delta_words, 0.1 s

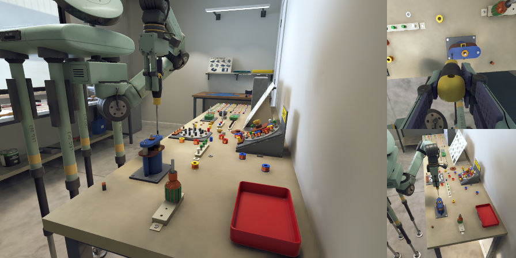R -121 42 694, -1 100 0, -39 0 -92, 31. Base. Camera 331, 0 26 97, 100 -1 0

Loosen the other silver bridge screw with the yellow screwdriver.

R left 1 down 2 near 2 ccw 29 close 9 B500500500
